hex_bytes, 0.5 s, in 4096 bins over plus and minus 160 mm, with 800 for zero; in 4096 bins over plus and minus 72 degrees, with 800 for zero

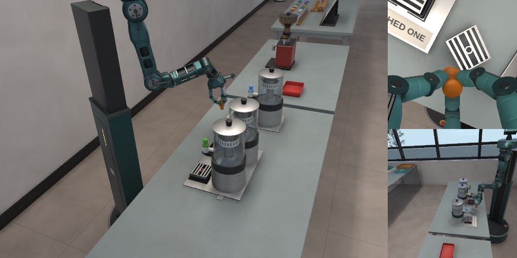R 104 845 1598, 22 97 -7, -41 2 -91, 13, tips 0 -14 151, 12 7 151, -14 8 152. Base. Camera 1008, -3 54 84, 100 5 0

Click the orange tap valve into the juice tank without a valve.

A45CCF6357BD7DB961D2A800800800800800800800800800800800800
